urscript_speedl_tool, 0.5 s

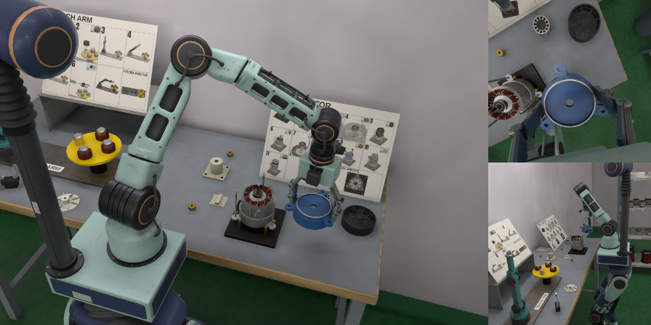R 218 886 903, 1 100 0, 87 -1 -49, 107. Base. Camera 1057, 2 63 78, 100 -3 0

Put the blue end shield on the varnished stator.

speedl(in_tool([0.022, -0.213, -0.072, 0.00, 0.00, -0.26]), a=5)
rq_move(78)
set_base([0.000, 0.000, 0.000])
